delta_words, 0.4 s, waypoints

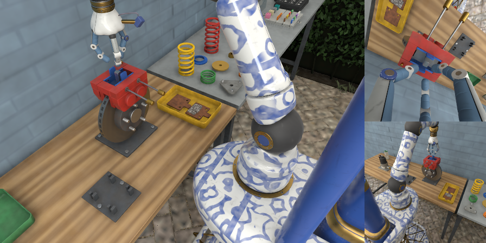R -209 433 713, 0 100 1, -56 1 -83, 32, tips 0 -24 146, 20 12 146, -20 12 147. Base. Camera 780, -1 70 71, 100 2 0

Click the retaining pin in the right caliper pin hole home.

R right 0 open 1t500499500i500500500m500500500 B471500500
